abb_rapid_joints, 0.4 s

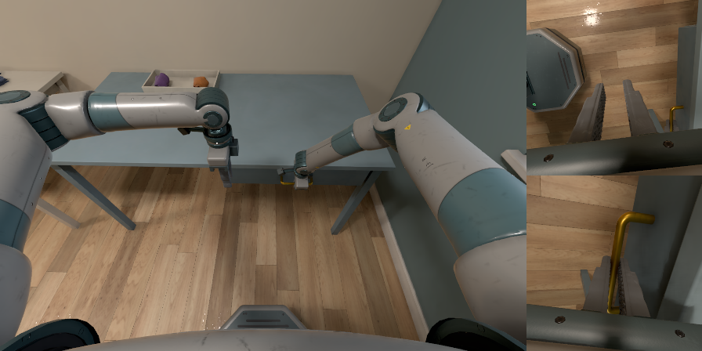R joints 82 11 -143 72 -111 31 -2, 705 -156 722, 32 -3 -95, 95 -2 32, 12. L joints 83 32 -92 113 82 -87 -8, 533 111 989, 0 0 -100, 100 0 0, 27. Torso joints 809. Base. Head 0 52. Camera 132 0 1526, 61 0 -79, 0 -100 0
T_ROB_R: MoveAbsJ [82.1,11.2,-143.5,72.0,-111.3,31.2,-2.2], vmax, fine, tool0;
T_ROB_R: g_MoveTo 11.8;
T_ROB_L: MoveAbsJ [82.7,31.8,-92.5,113.3,81.6,-86.7,-8.1], vmax, fine, tool0;
T_ROB_L: g_MoveTo 26.5;
Set_torso [808.7];
Set_base [0.0,0.0,0.0];
Set_head [-0.1,52.0];

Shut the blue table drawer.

T_ROB_R: MoveAbsJ [82.0,11.0,-143.4,71.5,-110.6,31.2,-2.9], vmax, fine, tool0;
T_ROB_R: g_MoveTo 26.8;
T_ROB_L: MoveAbsJ [82.7,31.9,-92.4,113.4,81.6,-86.8,-8.0], vmax, fine, tool0;
Set_base [0.0,0.1,0.0];
